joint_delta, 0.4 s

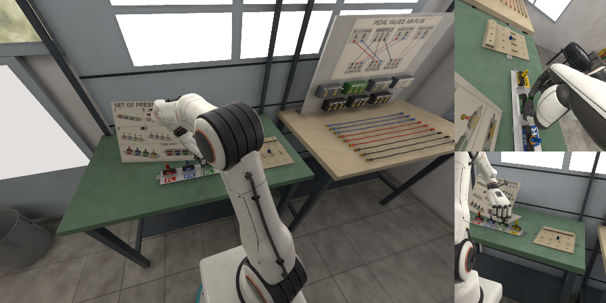R joints -20 25 90 -61 117 109, 549 72 917, 2 0 -100, -56 -83 -1, 0, tips 24 51 154, 26 80 156, 9 64 89, -15 61 79, -31 59 72. Torso joints 422. Base. Camera 20 133 1492, 68 -21 -70, -30 -95 0

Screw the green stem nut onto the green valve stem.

R592590367612678725500t501511496i502490495m500499501r500500500l501500500 B500500500
